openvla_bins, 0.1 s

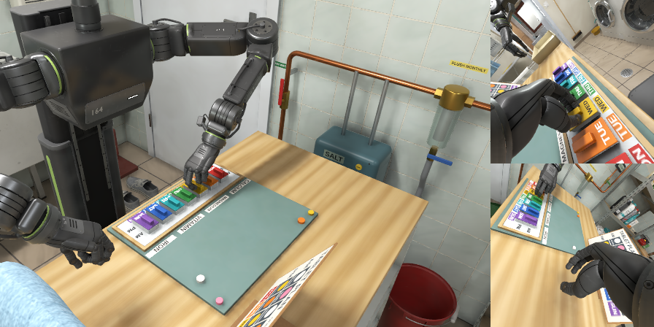R -285 176 724, -5 82 57, 92 -18 36, 23, tips 13 21 105, 20 57 106, 6 57 105, -8 33 55, -18 33 50. L -132 53 1065, -7 82 57, 60 -42 68, 8, tips 12 -29 103, 20 -50 104, 6 -50 104, -8 -35 48, -18 -34 44. Base. Camera 699, 5 -82 -57

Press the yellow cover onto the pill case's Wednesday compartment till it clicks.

128 128 128 128 128 128 75 128 128 128 128 128 128 128 128 128 128 128 128 128 128 128 128 128 128 128 128 128 20 128 128 128 128 128 128 128 128 128 129 128 129 128 129 128 128 128 128
